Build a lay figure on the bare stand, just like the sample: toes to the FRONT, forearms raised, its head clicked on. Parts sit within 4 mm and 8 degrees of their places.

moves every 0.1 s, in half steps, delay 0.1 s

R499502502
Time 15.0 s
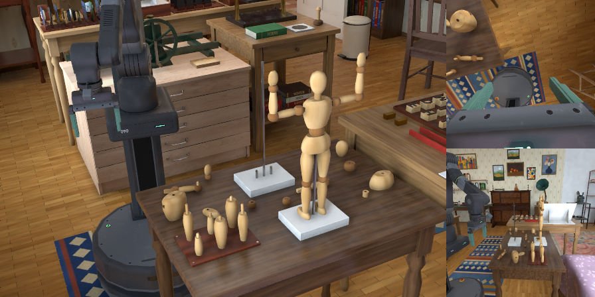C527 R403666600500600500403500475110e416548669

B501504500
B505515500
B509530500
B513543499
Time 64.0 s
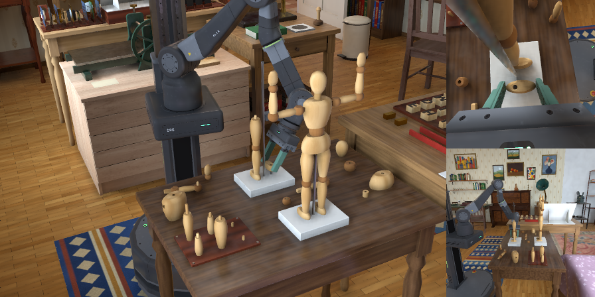C527 R529712620454587480459500591058e528581665

R499512502
R498512499
R498512499
R499512502
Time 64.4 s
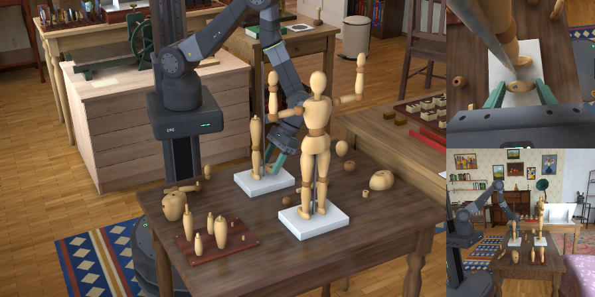C527 R529715621455587480459500591058e529583664

R499512502
hold
hold
hold
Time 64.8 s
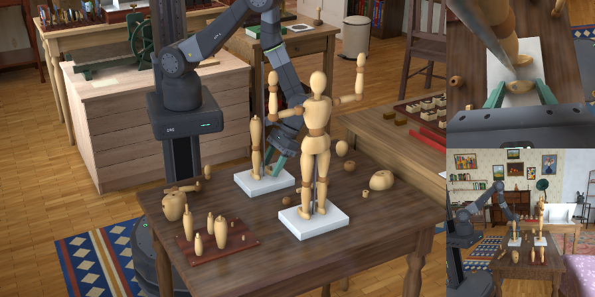C527 R529717621455587479459500591058e530585664

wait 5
R498500499500500500514
hold
hold
hold
R498502501
hold
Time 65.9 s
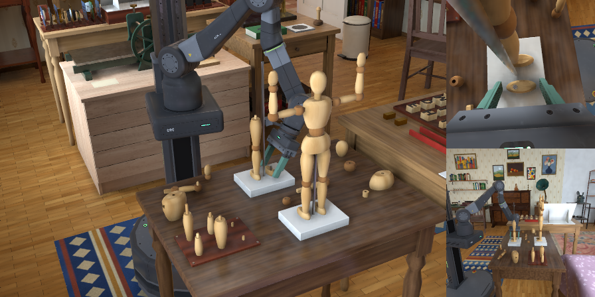C527 R529717620454587480459500591072e530585664

R501494504
R510478507
R515464513
R514458516500496500500
R501454525500490500500
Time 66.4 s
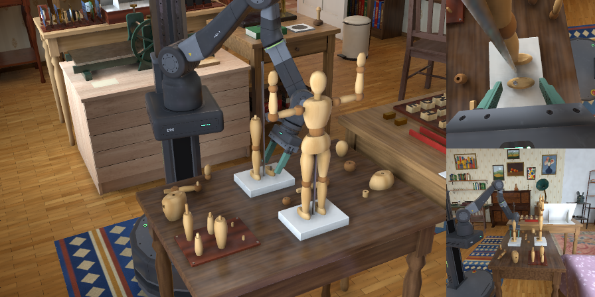C527 R531712622455587480459500591072e529582666

R480454540500484500500
R455448548500478500491
R431438545500472500500
R419430529500472500482
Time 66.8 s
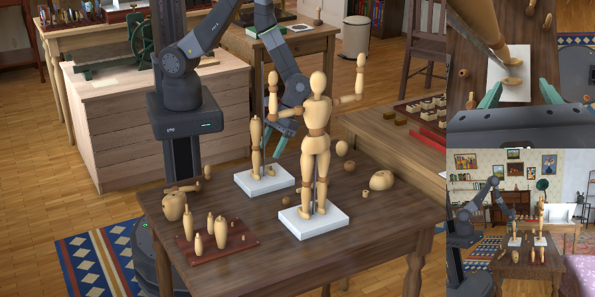C527 R527702629457587474448500586072e523571675

R411426506500476500500
R410424481500484500494
R413424461500490500500
R418426446500494500500
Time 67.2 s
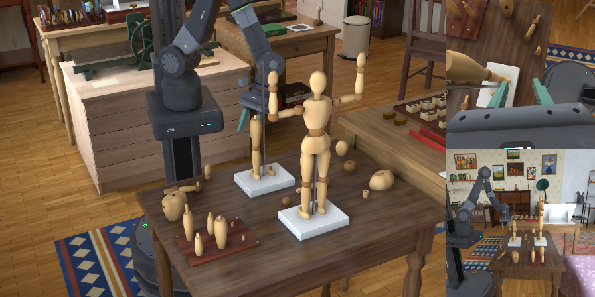C527 R509685631463587467434500575048e503555681

R421432432499496502500
R427438421
R431444412499502502500
R435454405499504502500
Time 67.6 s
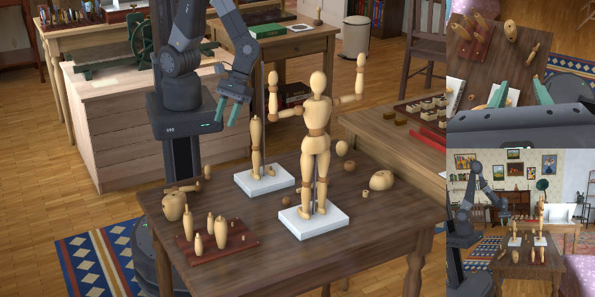C527 R492670617464587466431500573048e484547682

R439466398498506501500
R446482389498508501500
R456502384500510500500
R467522383500512500500
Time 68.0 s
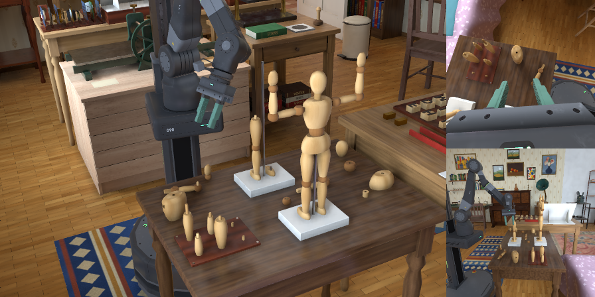C527 R479662596463587467434500575048e478548675

R478542386498512501500
R489560391498512501500
R496572397498512501500
R500582404498512499500
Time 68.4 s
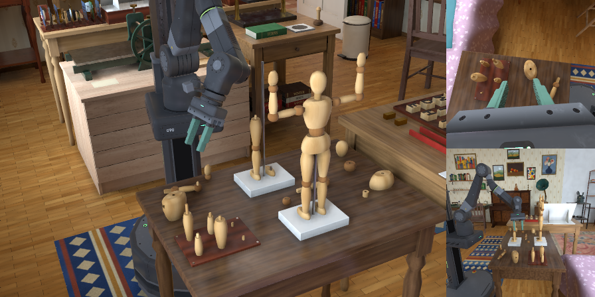C527 R474670572460587471441500581048e481559654

R502590411498512499500
R501592421498512499500
R502588434500510500500
R498576449
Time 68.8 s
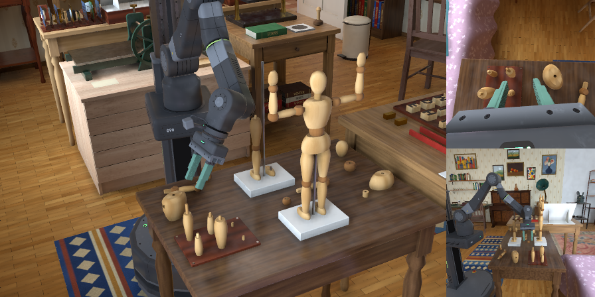C527 R474688552457587474448500586048e486577634

R495558467498502499500
R494536486
R497516495
hold
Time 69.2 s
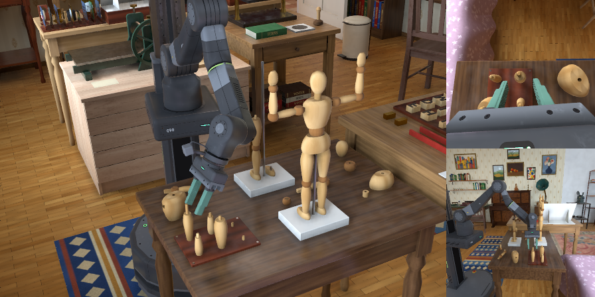C527 R473700545456587476451500587048e487588625

R499502502
hold
R498508499
R493518496500502500500
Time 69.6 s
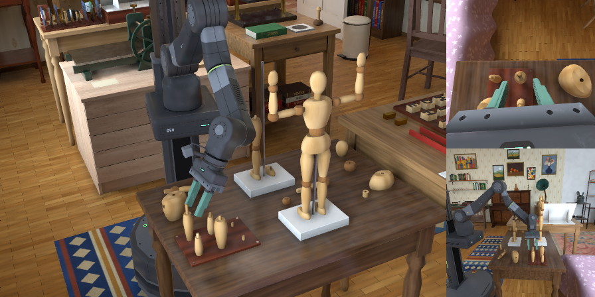C527 R473700544457587475451500587048e487588625

R487530494
R481538493
R482536491
R485530494
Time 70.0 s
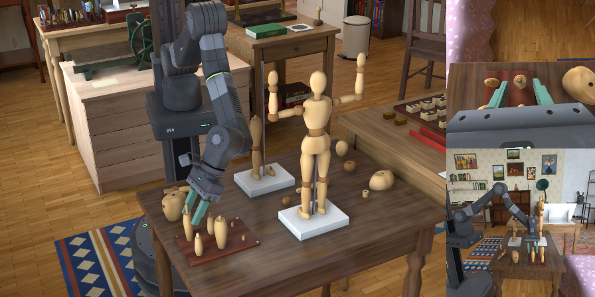C527 R470707543456587476451500587048e486592622

R490520497500500500474
hold
hold
hold
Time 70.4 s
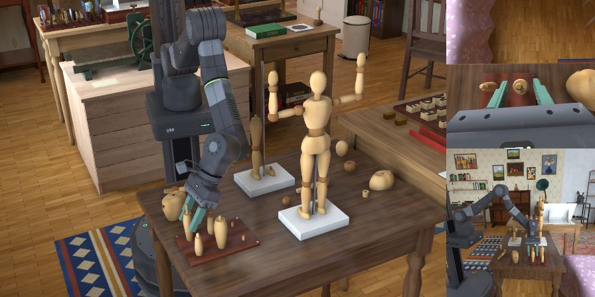C527 R468710542456587476451500587048e485596620

hold
hold
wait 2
R498492501
R498474499
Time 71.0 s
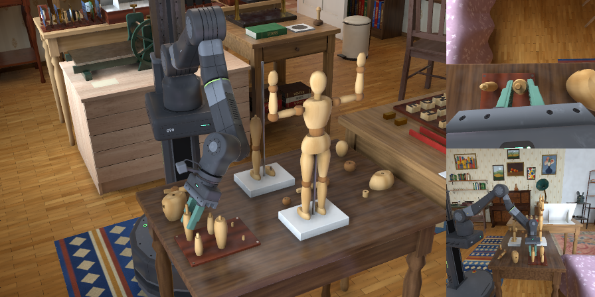C527 R468710542456587476451500587026e485596620

R498452506
R499430518500498500500
R499420541500496500500
R501422569500494500500
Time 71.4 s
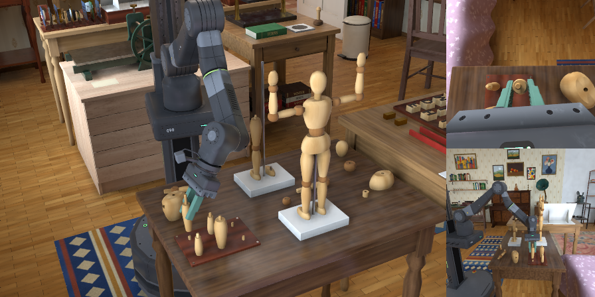C527 R468701543457587476451500587026e484588624

R503432592500492500500
R506444605500490500500
R510458613500490500500
R517468617502492501500
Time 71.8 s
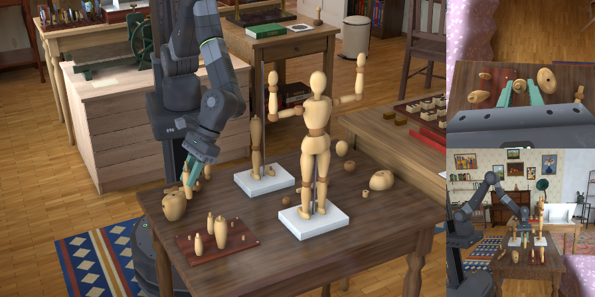C527 R469686561458587472446500584026e482570640

R523474619502492501500
R531480619500492500500
R539486619500494500500
R550492618502496501500
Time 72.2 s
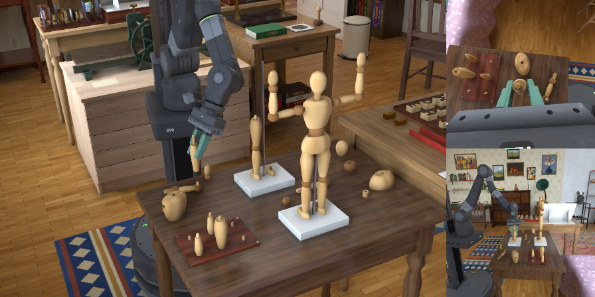C527 R474679586460586470440500580026e482557657

R558496612
R566500606501498498500
R574504600
R580508593
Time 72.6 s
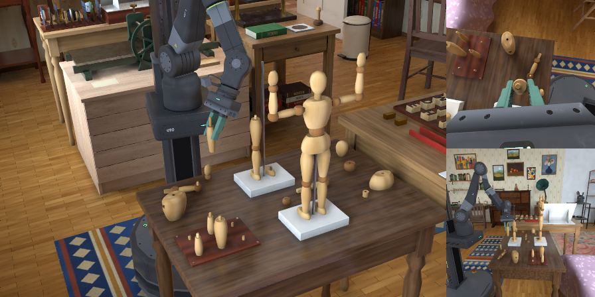C527 R486677610461586468438500578026e487551672

R586512585502504501500
R592516578
R600520572502506499500
R606524565502508499500
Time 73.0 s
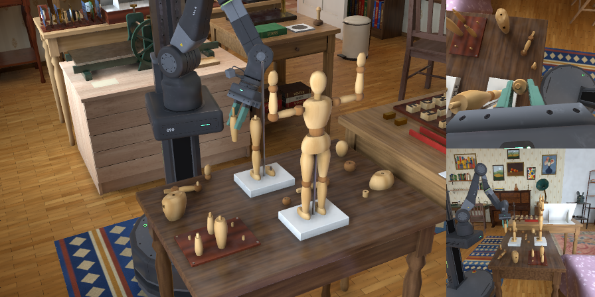C527 R504679629460586469439500579026e496552682

R605528548502508499500
R595532525500510500500
R575534492500510500500
R548536455501510498500
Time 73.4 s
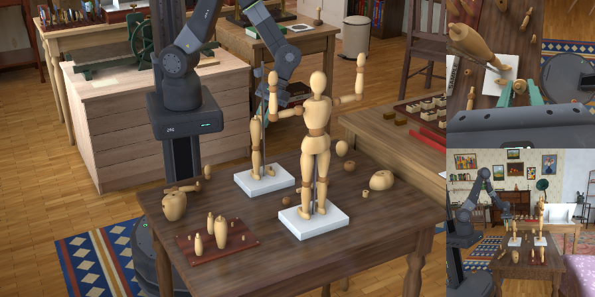C527 R525684639458586472444500583026e511558687

R520536429501510498500
R499536416501508498500
R488536424500506500500
R486532448
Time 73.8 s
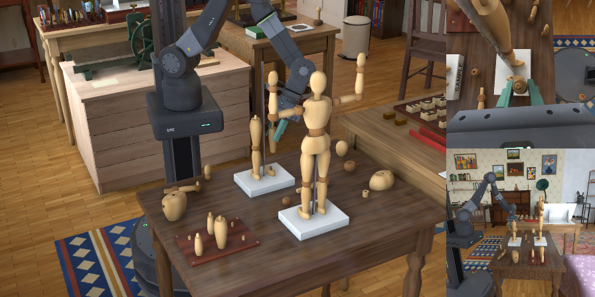C527 R532692626457587476450499587026e519567676

R491524473498500499500
R494510490
hold
hold
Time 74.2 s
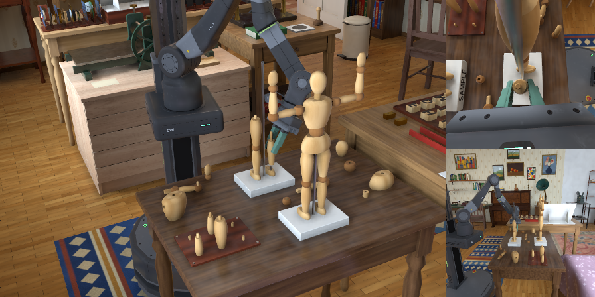C527 R530697618456587476451500587026e520571670

hold
R498504501500500500490
R497508503
R497510503
